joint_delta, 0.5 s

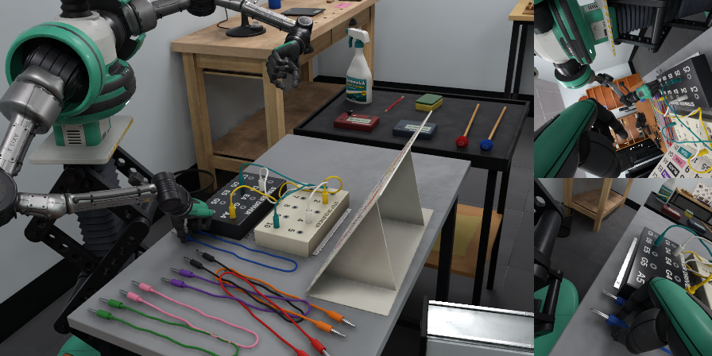R joints -30 54 1 126 77 -58 -40, 249 -205 815, -19 10 -98, 49 87 0, 2, tips 15 34 125, 16 57 125, 7 44 65, -10 41 58, -22 41 53. L joints 106 41 -124 70 0 83 -2, 508 107 1075, 26 -86 -43, 95 30 -1, 8, tips 15 -30 124, 15 -63 125, 6 -43 74, -10 -40 66, -22 -39 59. Torso joints 313. Base. Camera 519 -1346 1550, -5 89 -46, 100 2 -7

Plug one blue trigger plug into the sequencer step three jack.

R673471407318686340489498t502516495i502488496m500501497r500501499l500501498 L500499500498500501500501t500500500i500500501m500500500r500500499l501499499 B500500500
